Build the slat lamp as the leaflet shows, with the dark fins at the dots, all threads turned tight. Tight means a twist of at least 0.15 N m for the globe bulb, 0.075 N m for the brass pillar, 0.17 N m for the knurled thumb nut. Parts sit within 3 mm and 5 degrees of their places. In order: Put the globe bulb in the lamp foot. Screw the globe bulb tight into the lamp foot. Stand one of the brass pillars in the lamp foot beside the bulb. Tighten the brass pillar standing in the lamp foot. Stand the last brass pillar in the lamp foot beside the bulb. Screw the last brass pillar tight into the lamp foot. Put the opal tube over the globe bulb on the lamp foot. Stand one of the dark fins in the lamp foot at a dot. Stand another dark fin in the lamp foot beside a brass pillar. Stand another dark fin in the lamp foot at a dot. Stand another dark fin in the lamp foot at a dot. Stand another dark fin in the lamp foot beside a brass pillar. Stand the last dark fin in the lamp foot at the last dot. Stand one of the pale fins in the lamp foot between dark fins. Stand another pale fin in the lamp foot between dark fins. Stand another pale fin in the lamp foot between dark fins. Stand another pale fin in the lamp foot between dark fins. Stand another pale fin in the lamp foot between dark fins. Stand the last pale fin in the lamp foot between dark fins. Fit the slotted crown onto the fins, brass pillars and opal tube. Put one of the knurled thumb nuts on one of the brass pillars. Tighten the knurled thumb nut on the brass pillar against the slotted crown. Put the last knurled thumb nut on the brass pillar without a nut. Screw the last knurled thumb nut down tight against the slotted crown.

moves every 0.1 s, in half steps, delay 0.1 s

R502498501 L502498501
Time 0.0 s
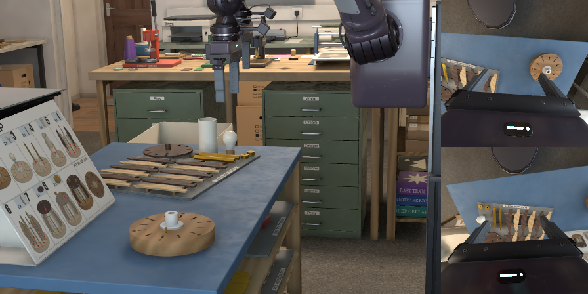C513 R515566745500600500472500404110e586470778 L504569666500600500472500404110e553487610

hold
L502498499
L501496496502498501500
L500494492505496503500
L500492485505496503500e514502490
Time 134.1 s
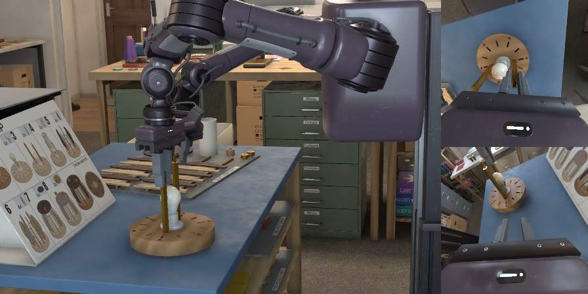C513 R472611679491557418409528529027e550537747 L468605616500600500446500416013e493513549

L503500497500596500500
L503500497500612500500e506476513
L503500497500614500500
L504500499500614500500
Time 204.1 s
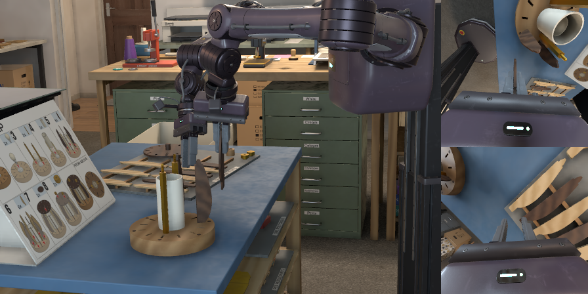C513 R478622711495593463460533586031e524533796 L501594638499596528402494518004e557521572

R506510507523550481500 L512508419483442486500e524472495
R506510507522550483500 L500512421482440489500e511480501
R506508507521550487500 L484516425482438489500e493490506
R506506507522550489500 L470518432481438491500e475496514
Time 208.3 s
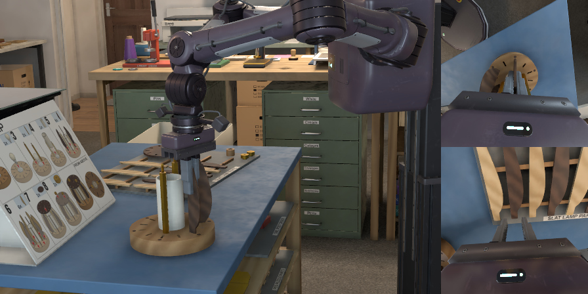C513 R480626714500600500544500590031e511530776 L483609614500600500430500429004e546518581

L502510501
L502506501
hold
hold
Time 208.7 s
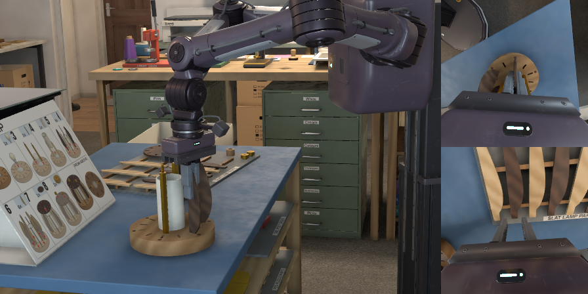C513 R480626714500600500544500590031e511530776 L483612614500600500430500429004e545519581

R502504501 L502500501500500500510
R502512501 L502500501500500500505
R501524502
R499534502
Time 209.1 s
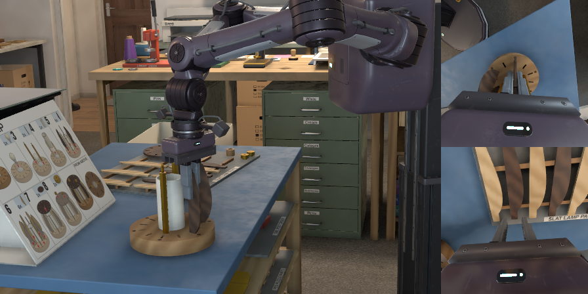C513 R480628714500600500544500590031e511531775 L483612614500600500430500429014e545519581

R501538502
R502534501
R502524501
R500512500501500502469
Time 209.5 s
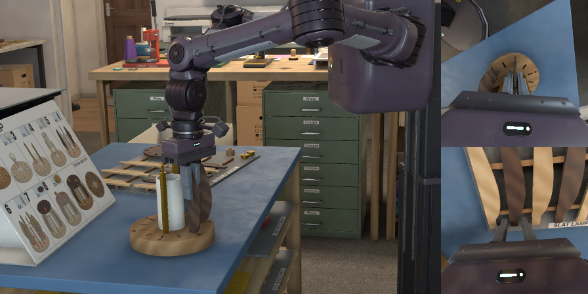C513 R480636714500600500544500590031e510535774 L483612614500600500430500429008e545519581

hold
hold
hold
hold
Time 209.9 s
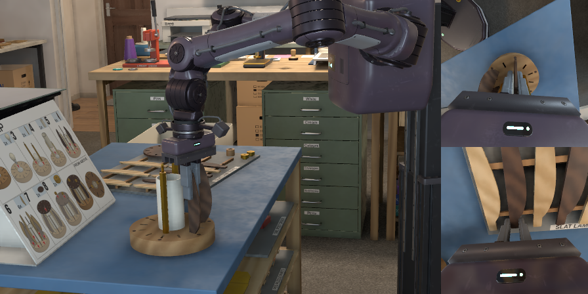C513 R479637714499600500544500590017e510536773 L483612614500600500430500429008e545519581

hold
R502498501 L504496499
R502494501 L507494496
R502488501 L512490492
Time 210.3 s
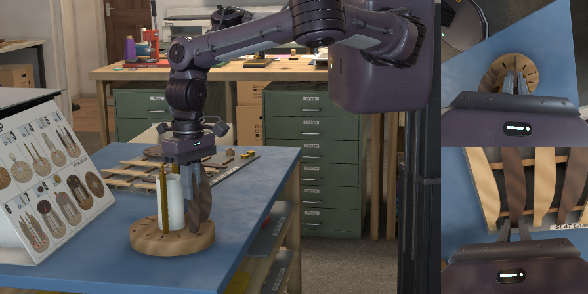C513 R479637714500600500544500590017e510536774 L483612614500600500430500429008e545519581

R502476501e499482498 L523482481
R504466499498496499500 L533474470
R503464497493486498500 L536472466
R502470493489474499500 L534472473500504500518e532488480
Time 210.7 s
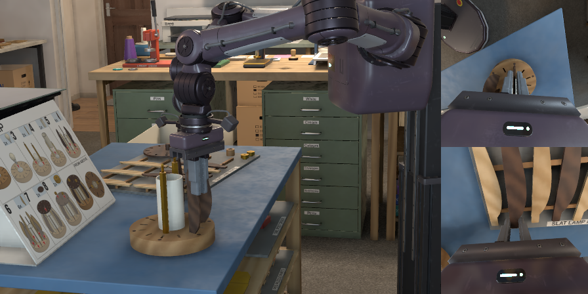C513 R480631714500600499541501591017e510533774 L488607609500600500430500429008e550518577

R502478491481462499500 L529466485504516499500e526482488
R501484489477454499500 L524460495507530496500e520474496
R502488487473450502500 L519450509513546496500e514468504
R504488486472450504500 L514444521518560497500e508470506
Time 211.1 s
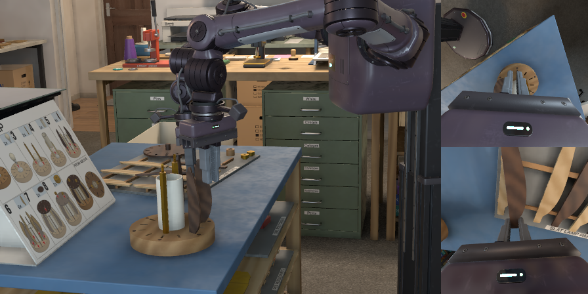C513 R480627711504599485512515598017e513531780 L494600606502600504419504442009e558514573

R505488488471450507500 L504448534519566501500e495478512
R503488489469450509500 L490458551520566505500e483480520
R503488489468452512500 L476470568521564508500
R502486487469454513500 L466480577520560513500
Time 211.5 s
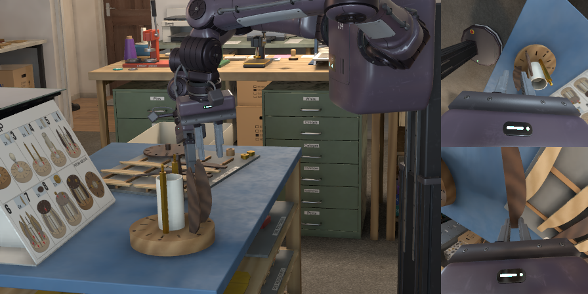C513 R480624708508593465473536589017e517531787 L493589615505598518401507489026e559508575

R504486486469454515500 L462488582522556517500
R504484486468454518500 L460488585522554519500
R504484486466456520500 L460488585523554520500
R504484486465458523500 L463488586525554520500
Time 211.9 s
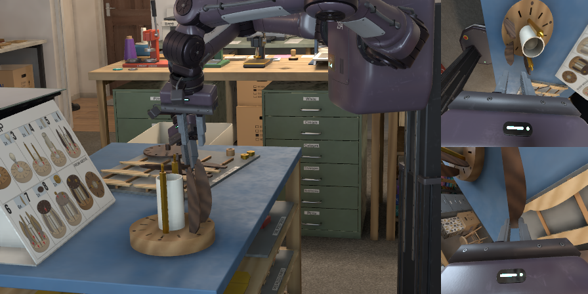C513 R481622705513584447440549563017e521533792 L484586633504595532406493533026e552508581

R502484487463462523500 L468488582525554520500
R502484487464464525500 L470488582527556519500
R504484486467464529500 L474488581528556517500
R505486488469468528500 L476490580527558515500
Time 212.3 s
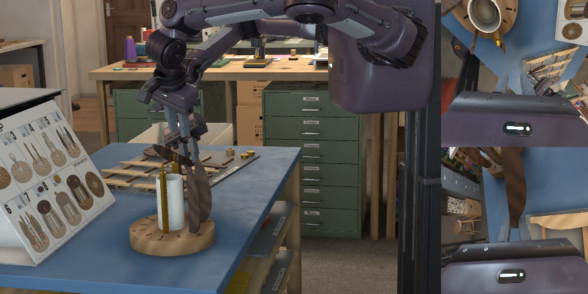C513 R481618702517569430417548528017e524535796 L476584652508588547430471566026e543509588

R502486491474476524500 L477494578529556512500
R502490493480482518500 L479500577528554510500
R503494495488490510500 L482502568526548509500
R503496497495496504500 L487502554521538508500
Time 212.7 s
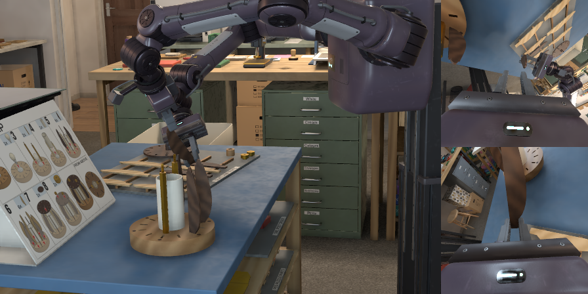C513 R481616700519559421407537504017e525537797 L470583669524578558466451580026e532511602

L493500533514522506500
L498498515507510504500
hold
hold
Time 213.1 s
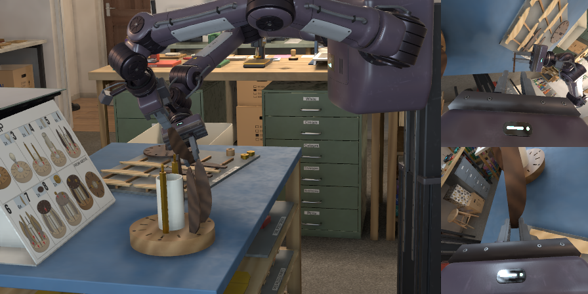C513 R481616700520558421407536503017e525538797 L468584676530574561480443579026e527513612

L503500497500500500500
L502500499
hold
hold
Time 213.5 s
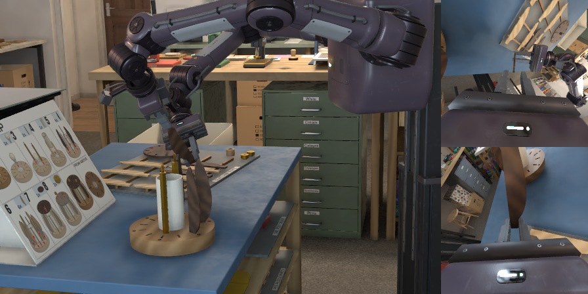C513 R481616700520558421407536503017e525538797 L467584676530574561480443579026e527513613

hold
R503498497 L505498496
R503498497 L507500494
R503498497
R503498497
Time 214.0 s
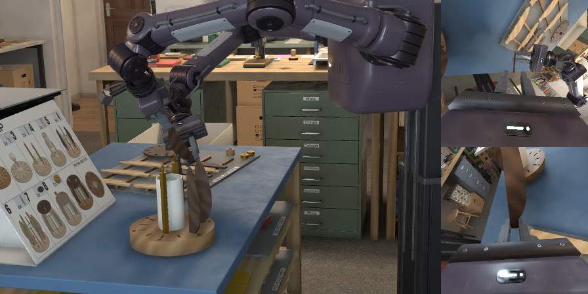C513 R481616700520558421407536503017e525538797 L468584676530574561480443579026e527513612

hold
hold
L504502501
L508508506502500499500
L513520515
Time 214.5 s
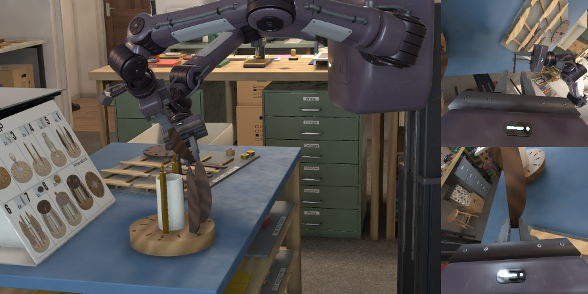C513 R481616699520558421407536503017e525538797 L468585676530573561480442579026e527514612

L516532525502500499500
L520538532
L522542533
L520538532
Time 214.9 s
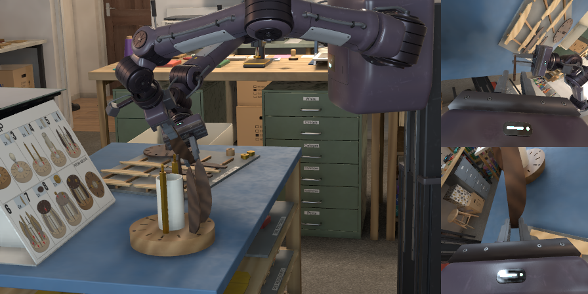C513 R481616699520558421407536503017e525538797 L471592682531573561480442579026e526518612

L516530527
L513520517
L509510508502500499474
hold
